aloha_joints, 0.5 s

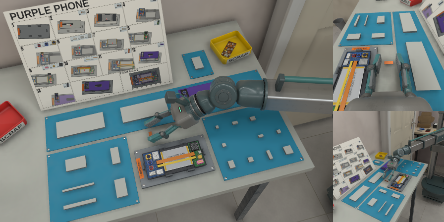R joints 21 88 161 158 34 -34 140, 974 -281 29, 87 0 -50, 0 -100 0, 38. Torso joints 531. Base. Camera 1011 147 813, -10 -52 -85, -97 24 -4
[0.368, 1.537, 0.161, 0.158, 0.587, -0.600, 2.449, 0.39, 0.531, 0.000, 0.000, 0.000]

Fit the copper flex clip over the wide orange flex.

[0.366, 1.524, 0.161, 0.158, 0.587, -0.584, 2.449, 0.39, 0.531, 0.000, 0.000, 0.000]
